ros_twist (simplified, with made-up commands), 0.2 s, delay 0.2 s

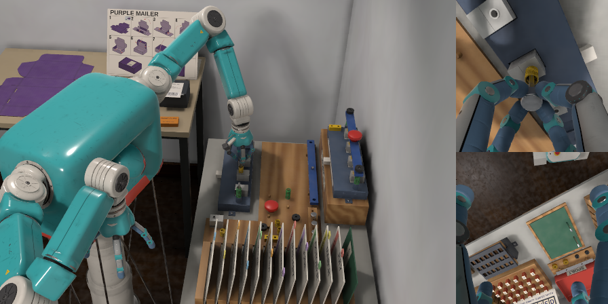R 282 -248 401, 0 0 -100, 79 62 0, 126, tips 0 -73 123, 72 0 123, 0 72 123, -72 0 123. L 234 494 115, 2 2 -100, -79 -61 -3, 14, tips 0 14 123, 14 0 122, 0 -14 122, -13 0 123. Base. Camera 896 -935 1388, -35 70 -62, 89 45 1

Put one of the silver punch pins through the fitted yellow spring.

right_twist: {linear: {x: 0.000, y: 0.000, z: 0.000}, angular: {x: 0.00, y: 0.00, z: 0.00}}
right_gripper: {position: 0.126}
right_thumb: {thumb_x: 0.000, thumb_y: 0.000, thumb_z: 0.000}
right_index: {index_x: 0.000, index_y: 0.000, index_z: 0.000}
right_middle: {middle_x: 0.000, middle_y: 0.000, middle_z: 0.000}
right_ring: {ring_x: 0.000, ring_y: 0.000, ring_z: 0.000}
left_twist: {linear: {x: 0.000, y: 0.001, z: -0.024}, angular: {x: 0.00, y: 0.00, z: 0.00}}
left_gripper: {position: 0.000}
left_thumb: {thumb_x: 0.000, thumb_y: 0.000, thumb_z: 0.000}
left_index: {index_x: 0.000, index_y: 0.000, index_z: 0.000}
left_middle: {middle_x: 0.000, middle_y: 0.000, middle_z: 0.000}
left_ring: {ring_x: 0.000, ring_y: 0.000, ring_z: 0.000}
cmd_vel: {linear: {x: 0.000, y: 0.000}, angular: {z: 0.00}}
